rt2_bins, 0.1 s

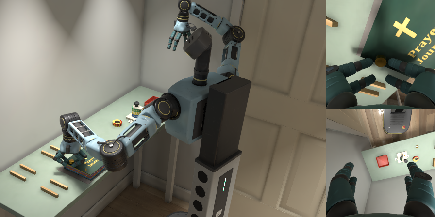R 406 -269 415, 0 0 -100, 0 100 0, 112, tips 19 -66 131, 19 66 131, -19 66 131, -19 -66 131. L 323 494 34, -6 6 -100, -77 -64 0, 26, tips 19 21 110, 19 -22 110, -19 -17 108, -19 17 107. Base. Camera -856 1266 1104, 58 -66 -48, -72 -69 8

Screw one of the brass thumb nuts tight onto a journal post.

0 128 128 128 128 128 128 0 128 128 128 128 128 128 128 128 128 128 128 128 127 125 128 128 128 171 197 128 128 128 128 128 128 128 127 128 128 128 128 128 128 128
